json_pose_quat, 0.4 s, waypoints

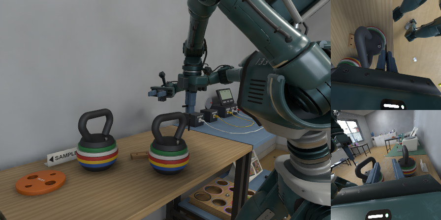R 476 -326 264, 25 97 -1, 97 -25 0, 34. L 312 -84 249, 1 -4 -100, -59 81 -4, 6. Base. Camera 304 751 412, 11 -97 -20, -99 -12 3
{"right": {"position": [0.476, -0.326, 0.264], "rotation": [0.430, -0.561, -0.436, -0.557], "gripper": 0.034}, "left": {"position": [0.312, -0.084, 0.249], "rotation": [0.001, -0.309, 0.951, -0.019], "gripper": 0.006}, "base": [0.000, 0.000, 0.000]}

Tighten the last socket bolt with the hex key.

{"right": {"rotation": [0.433, -0.560, -0.439, -0.554]}, "left": {"position": [0.304, -0.071, 0.221], "rotation": [0.001, -0.514, 0.858, -0.019], "gripper": 0.000}}
